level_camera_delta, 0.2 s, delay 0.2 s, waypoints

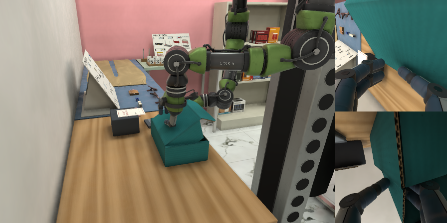R 25 368 866, -79 11 -60, 60 -3 -80, 2, tips 0 -10 144, 12 9 146, -12 10 146. L -7 335 749, -23 74 62, 26 67 -70, 21, tips 0 20 146, 12 -19 147, -12 -18 146. Base. Camera 464, 0 39 92, 100 0 0

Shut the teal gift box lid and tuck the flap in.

R529494513501498499519t500491501i500510500m500509501 L500500500500500500501t500501499i500501500m500500500 B500499500
